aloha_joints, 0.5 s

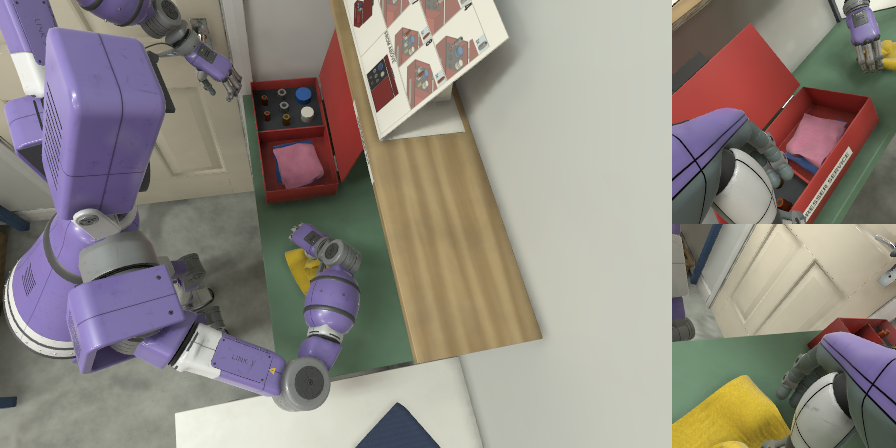R joints 90 48 -83 99 107 -59 -74, 431 -96 33, 5 8 -100, -34 94 5, 41, tips 15 19 124, 21 75 125, 4 75 125, -13 76 122. L joints 25 140 -34 126 23 24 75, 377 331 213, 4 -3 -100, -75 65 -5, 31, tips 15 -24 124, 21 -69 125, 4 -70 125, -13 -70 122. Torso joints 421. Base. Camera 259 -389 1113, 24 28 -93, 89 -43 11
[0.429, 2.447, -0.585, 2.204, 0.398, 0.415, 1.311, 0.32, 0.015, -0.024, 0.124, 0.021, -0.069, 0.125, 0.004, -0.070, 0.125, -0.013, -0.070, 0.122, 1.568, 0.845, -1.445, 1.729, 1.873, -1.029, -1.283, 0.43, 0.015, 0.019, 0.124, 0.021, 0.075, 0.125, 0.004, 0.075, 0.125, -0.013, 0.076, 0.122, 0.421, 0.000, 0.000, 0.000]

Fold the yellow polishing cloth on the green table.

[0.430, 2.447, -0.586, 2.205, 0.399, 0.415, 1.311, 0.32, 0.015, -0.024, 0.124, 0.021, -0.069, 0.125, 0.004, -0.070, 0.125, -0.013, -0.070, 0.122, 1.613, 0.887, -1.416, 1.806, 1.870, -1.049, -1.175, 0.23, 0.015, 0.029, 0.123, 0.021, 0.066, 0.125, 0.004, 0.068, 0.125, -0.013, 0.067, 0.122, 0.421, 0.000, 0.000, 0.000]
